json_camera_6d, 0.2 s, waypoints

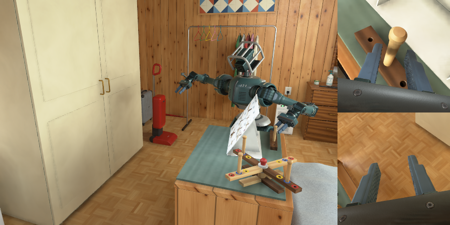R 81 -174 2198, -64 71 -30, -62 -24 75, 41. L 661 109 1588, -74 66 -15, -42 -28 87, 34. Base. Camera 1544, -1 -95 -31
{"right": {"position": [0.081, -0.174, 2.198], "rotation": [-0.461, -0.661, -0.591, -0.617, -0.240, 0.750], "gripper": 0.041}, "left": {"position": [0.661, 0.109, 1.588], "rotation": [-0.529, -0.700, -0.480, -0.418, -0.277, 0.865], "gripper": 0.034}, "base": [0.000, 0.000, 0.000]}

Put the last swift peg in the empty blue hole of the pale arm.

{"right": {"position": [0.082, -0.174, 2.198], "rotation": [-0.461, -0.661, -0.591, -0.617, -0.240, 0.750], "gripper": 0.041}, "left": {"position": [0.639, 0.121, 1.580], "rotation": [-0.521, -0.703, -0.483, -0.426, -0.277, 0.861], "gripper": 0.034}, "base": [0.000, 0.000, 0.000]}
